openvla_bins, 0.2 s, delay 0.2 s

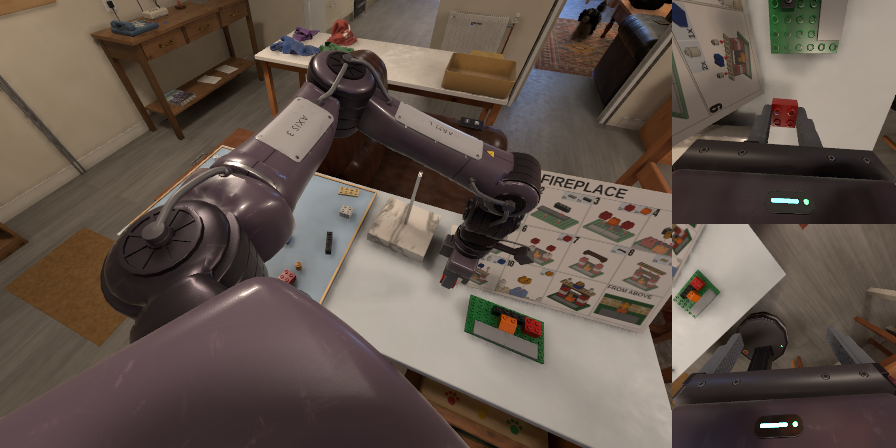R 515 237 168, 4 63 78, 51 66 -56, 110. L 259 119 629, 0 64 77, -51 66 -55, 30. Base. Head 54 50. Camera 635, 0 -63 -77

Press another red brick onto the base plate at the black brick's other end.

128 128 128 128 128 128 255 151 143 121 128 123 122 0 128 128 128 128 128
